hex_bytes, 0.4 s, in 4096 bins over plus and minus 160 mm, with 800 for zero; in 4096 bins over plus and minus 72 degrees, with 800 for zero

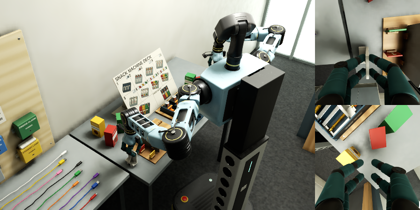R 354 983 1556, 0 100 0, -27 0 96, 16, tips 18 -16 131, 19 16 131, -19 16 131, -19 -16 131. L -111 1072 976, 0 100 0, 67 0 74, 1, tips 19 8 131, 19 -9 131, -19 -9 131, -19 9 130. Base. Camera 1948, 0 63 78, 100 -1 0

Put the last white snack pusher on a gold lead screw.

800800800800800800DAE80080080080080080080080080080080080080580465D800800800FFF800800800800800800800800800800800800800800800
